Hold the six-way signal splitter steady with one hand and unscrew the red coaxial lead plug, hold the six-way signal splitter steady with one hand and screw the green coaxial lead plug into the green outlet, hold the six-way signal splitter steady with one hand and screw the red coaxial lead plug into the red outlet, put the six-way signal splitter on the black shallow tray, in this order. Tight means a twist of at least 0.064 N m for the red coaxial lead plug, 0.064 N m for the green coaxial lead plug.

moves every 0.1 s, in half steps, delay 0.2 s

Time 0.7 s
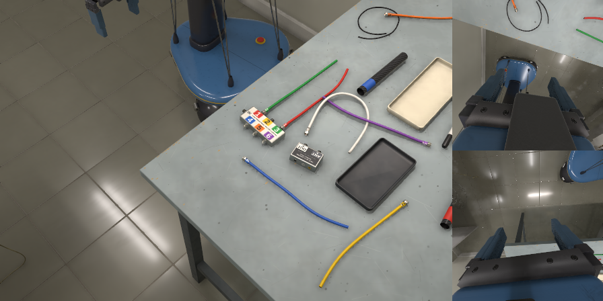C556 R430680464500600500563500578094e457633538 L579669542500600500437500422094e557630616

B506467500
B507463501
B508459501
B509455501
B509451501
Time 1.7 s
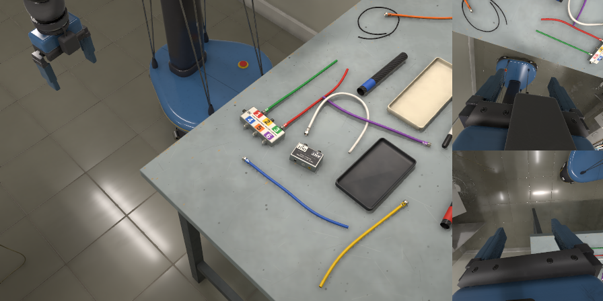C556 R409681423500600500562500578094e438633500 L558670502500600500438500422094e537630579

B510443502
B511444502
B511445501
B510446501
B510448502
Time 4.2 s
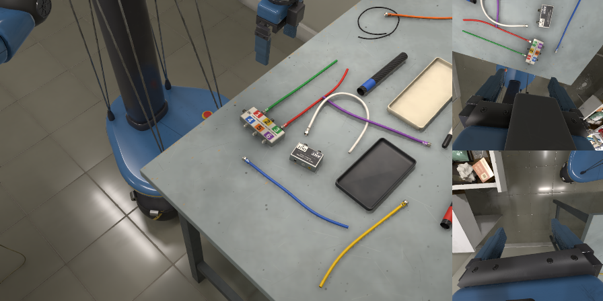C556 R375681351500600500561500579094e401633426 L522670432500600500439500421094e499630506

R500508500e500508500 L500508500e500508500
R500524500e500524500 L500524500e500524500
R500540500e500538500 L500538500e500538500
R500548500e501542502 L500548500e499544503
R500550500e501542502 L500550500e499542503
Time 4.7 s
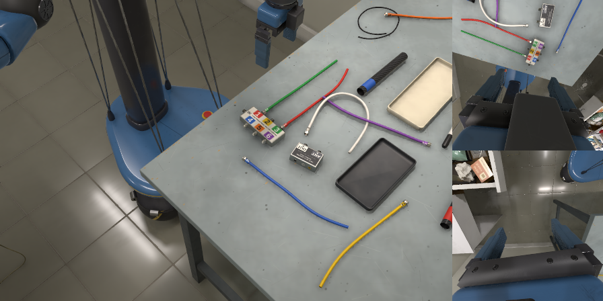C556 R375685351500600500561500579094e401636426 L522674432500600500439500421094e499633506

R500544500e500540500 L500544500e500540500
R499538503e500540500 L500538500e500540500
R498528501e500540500 L500528500e501538497
R500514500e499528498 L500514500e501528497
hold
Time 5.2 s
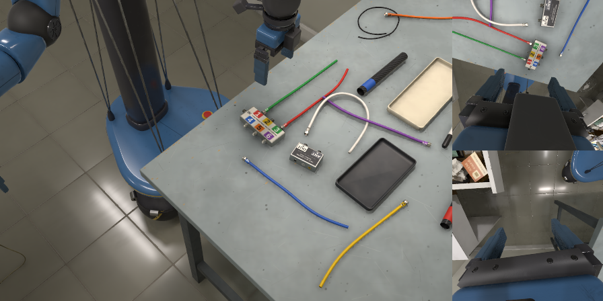C556 R375698351500600500561500579094e401647426 L522686432500600500439500421094e499644507

hold
hold
hold
L491520504500504500478
L483540507500506500500
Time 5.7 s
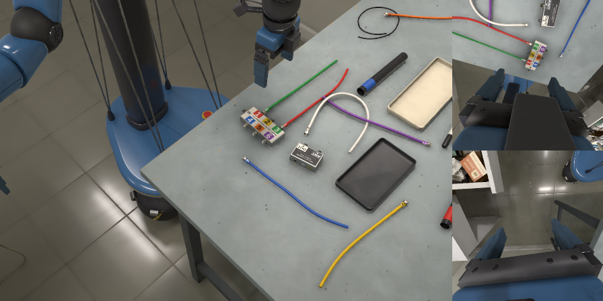C556 R375698351500600500561500579094e401651426 L522687432500600500439500421094e499648506

L477554508500508500500
L472562509500510500500
L469572511500512500500
L467576512498512501500
L469570511498512501500
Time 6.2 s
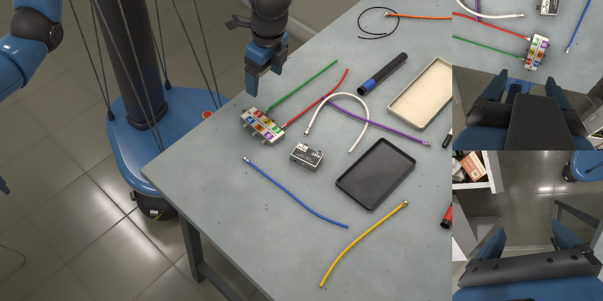C556 R375698351500600500561500579094e401651426 L517700434500600500433500426074e497651510

L473562510500510500500
L480548506500508500500
L484536505500506500500
L491520504
hold
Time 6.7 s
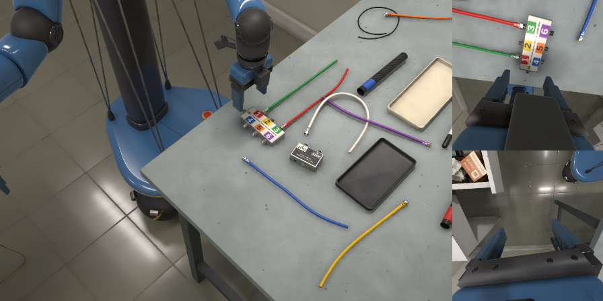C556 R375698351500600500561500579094e401651426 L509718436500600501426500433072e493654514

hold
hold
hold
L502524496498502501500
L504546495
L503548498
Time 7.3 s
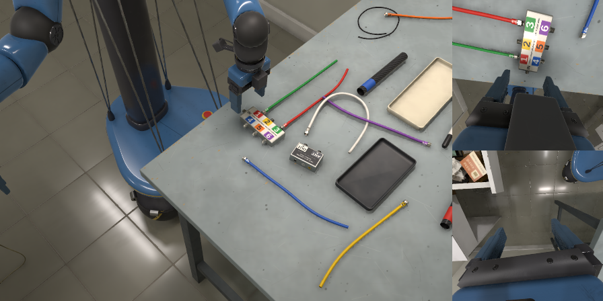C556 R375698351500600500561500579094e401651426 L509720436500600500425500433072e492654514

L502542499499500498500
L500532500
L498522501
L498512501
hold
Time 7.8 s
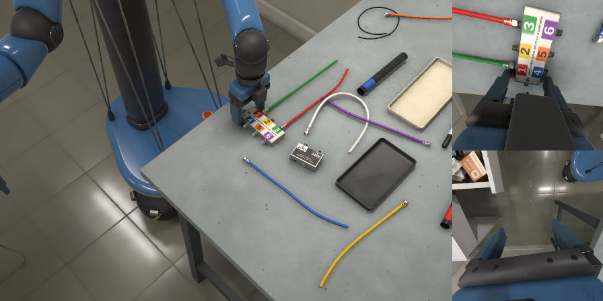C556 R375698351500600500561500579094e401651426 L509732436500600500425500434072e493652512

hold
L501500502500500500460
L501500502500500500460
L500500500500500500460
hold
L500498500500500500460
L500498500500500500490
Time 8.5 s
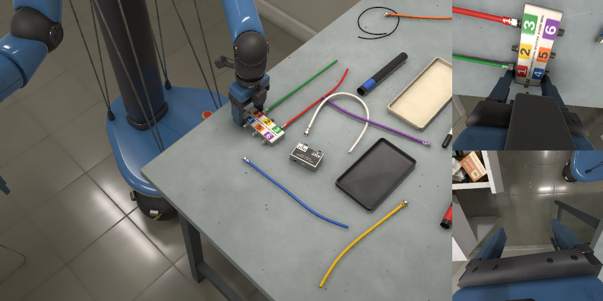C556 R375698351500600500561500579094e401651426 L509733436500600500425500434056e493652512

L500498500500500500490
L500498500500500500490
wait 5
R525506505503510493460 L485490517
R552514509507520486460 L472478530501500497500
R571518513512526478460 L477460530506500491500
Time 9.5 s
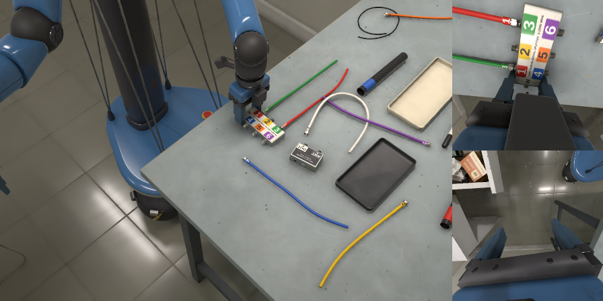C556 R376699351501600500562499578094e401651426 L509732436500600500425500434049e493652511

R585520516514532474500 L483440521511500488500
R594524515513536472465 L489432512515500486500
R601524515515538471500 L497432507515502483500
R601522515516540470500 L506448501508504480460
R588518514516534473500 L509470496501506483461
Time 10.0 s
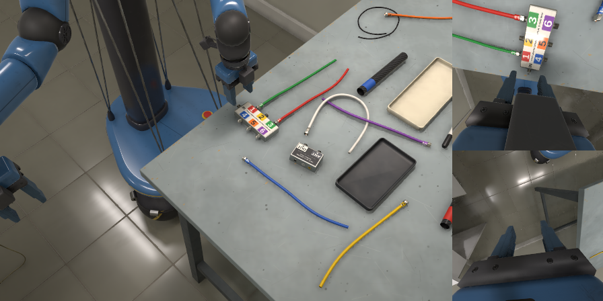C556 R398705355524597508579476556047e405652427 L503718442510599507425513435040e489656518

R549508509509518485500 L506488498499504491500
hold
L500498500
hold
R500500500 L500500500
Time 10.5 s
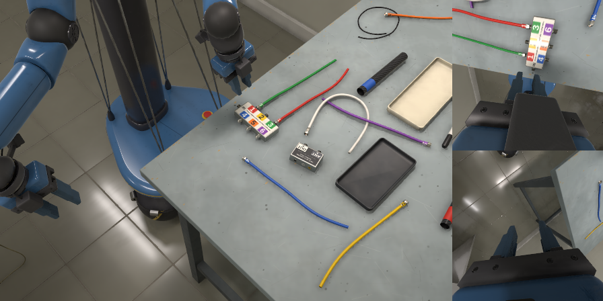C556 R413708357540591510584459537046e407654429 L505713442520598508425521437015e487656517

hold
L500506500498500504540
L501512497495498511540
L502518496494498516540
L504522495492498520540
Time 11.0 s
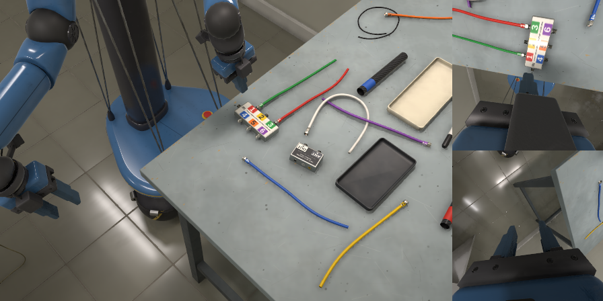C556 R413708357540591510583459537046e407654429 L505713442518598507425518437000e487656517

L504522495492498520540
L501518494492498517540
L501512497495498511540
L500504500498500504527
hold
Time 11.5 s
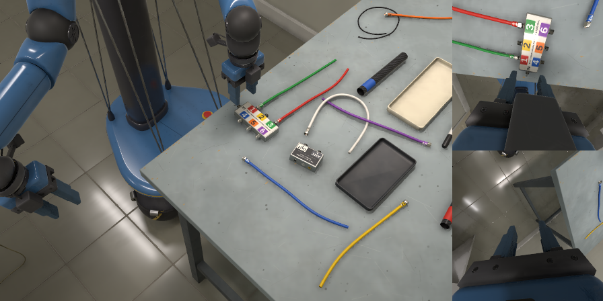C556 R413708357540591510583459537046e407654429 L505719440501600501425501434052e490656519

hold
hold
L500524500
L500548500
L498550501
L499542498
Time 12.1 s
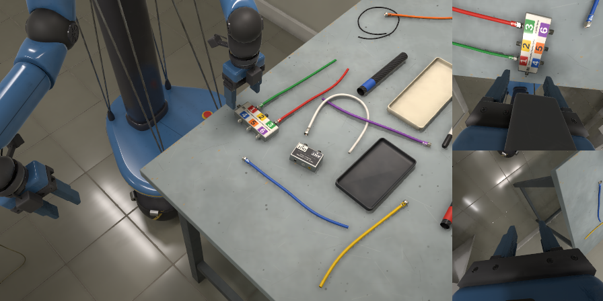C556 R413708357540591510583459537046e407654429 L505721440500600500424500434072e491656519

L500534500
L500522500
L500510500
hold
hold
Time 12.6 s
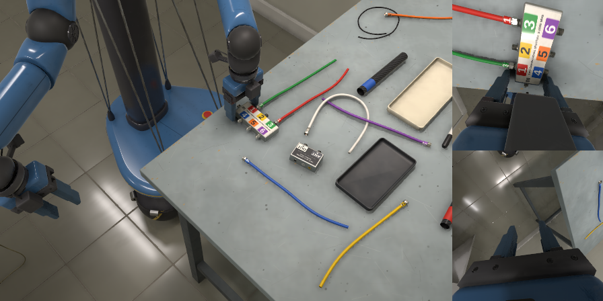C556 R413708357540591510583459537046e407654429 L505732440500600500424500434072e491655517

L500500500500500500460
L500500500500500500460
L500500500500500500460
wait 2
L500498500500500500460
L500498500500500500490
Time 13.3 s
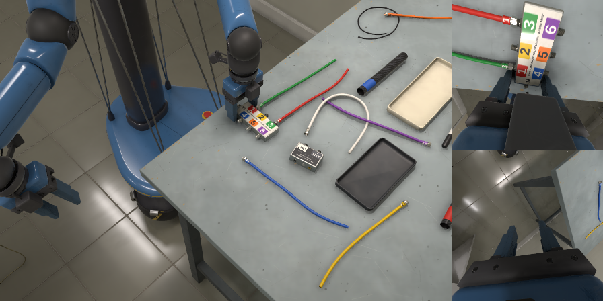C556 R413708357540591510583459537046e407654429 L505733440500600500424500434056e491655516

L500498500498500501490
L500498500498500501490
hold
hold
hold
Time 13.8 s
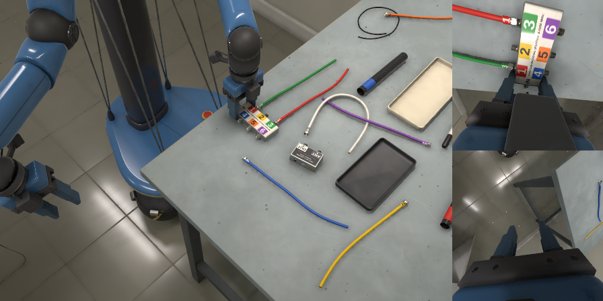C556 R413708357540591510583459537046e407654429 L505733440500600500424500435049e491655517

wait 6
L500472500502500496500
L500444500506500491500
L500426500512500485500
R504498502502502499500 L501420502516500480500
R525498510507508496500 L505432497512500478500
R548496519515516490500 L512454492503502479500
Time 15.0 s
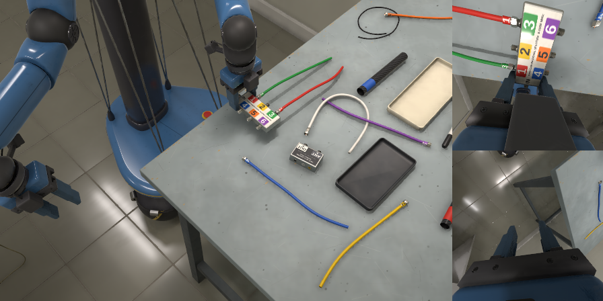C556 R413708357540591510584459537046e407654429 L505720440508600506425510435049e490655516

R572494529522522486500 L522480486490504478500
R589490533525526484500 L530498483479506475500
R599488538528530481500 L535506480472508473500
R600488539530532480500 L538508475470508472500
R598488541533532481500 L537508473467508472500
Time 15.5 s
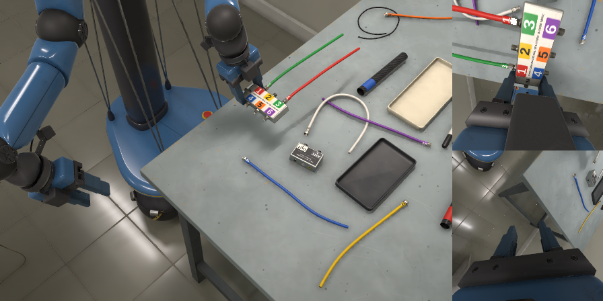C556 R431706363553583517583445512046e411656432 L511713437529596498427521436049e487655516

R597486542536530481500 L537506473466510470500
R593482544536528481500 L536504474467510469500
R588480547538528482500 L531502475469512470500
R582478549541526485500 L526498478467514472500
R578476549543524486500 L522492478467516472500
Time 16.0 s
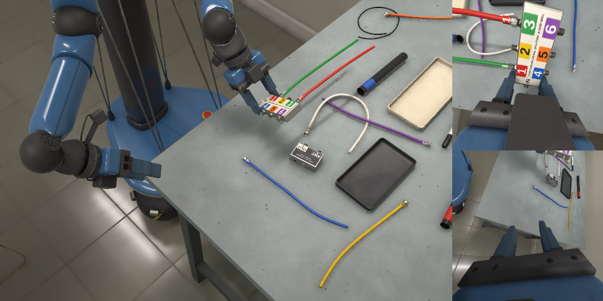C556 R458702375571566524570436469046e417659440 L521715429552579468427522435049e486660526

R572474551543520486500 L516488477470518472500
R565472551544518488500 L512486478470520472500
R558472552547516488500 L507482481470522472500
R554470553547514488500 L501478483472522473500
R551468552546514489500 L496474483474524474500
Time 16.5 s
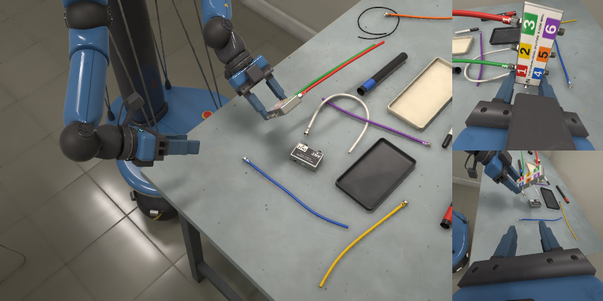C556 R479696389584545531553450431046e420662449 L527713423561550439422524442049e485662535

R547468553547512491500 L491474487475526476500
R541470547542510491500 L488474489477526477500
R536474541537508490500 L486472490481524479500
R535480535531508492500 L486474490484522479500
R531484530526506495500 L488474489483520482500
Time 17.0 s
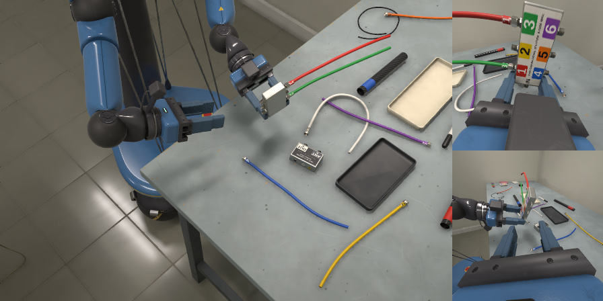C556 R492687403590523536540481411046e421664459 L525706419552520417416530455049e485664540

R529486526521506496500 L487476492483518482500
R536492522514504496500 L488478493487516484500
R538500521506502498500 L489482495490514488500
R525500512 L493488497493510493500
hold
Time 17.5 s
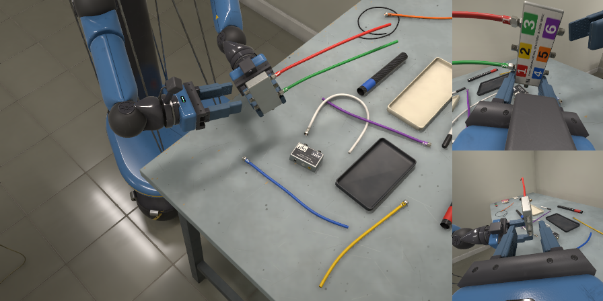C556 R502684411593512535535498407046e420665465 L521700416538501407415539465049e486664541

hold
hold
hold
hold
hold
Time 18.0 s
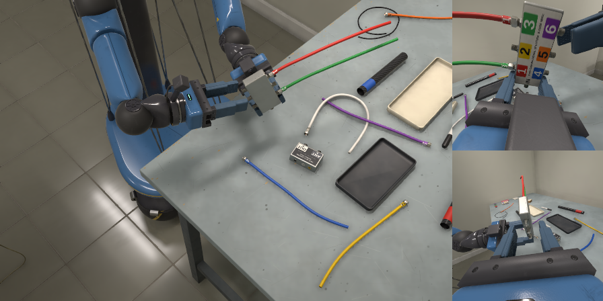C556 R504684412593512535535498406046e420665465 L521699416535498406414540467049e487664541

hold
hold
hold
R517502508
R536504515
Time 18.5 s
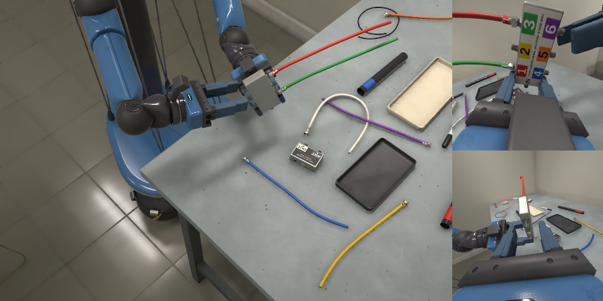C556 R504684412593512535535498406046e420665465 L521699416535498406414540467049e487664541

R548504519
R551504519
R545506518
R534504516
R517502508
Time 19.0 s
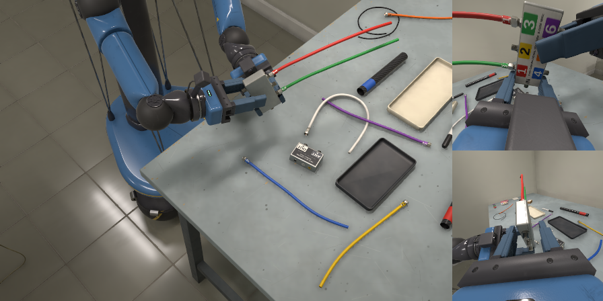C556 R515686416593512535535498406046e422665464 L521699416535498406414540467049e487664541

R504500502
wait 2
R498500501500500500460
R498500501500500500460
R500498500500500500460
R500498500500500500460
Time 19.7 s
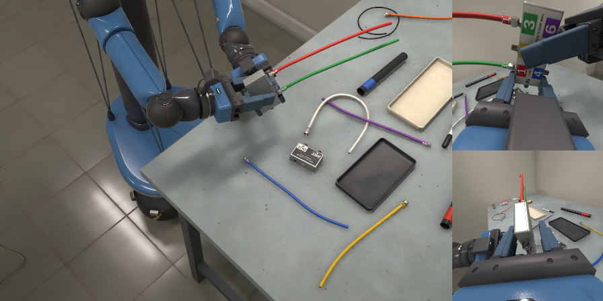C556 R518686417593512535535498406046e423665464 L521699416535498406414540467049e487664541

hold
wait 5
L500500500500500500513
hold
hold
hold
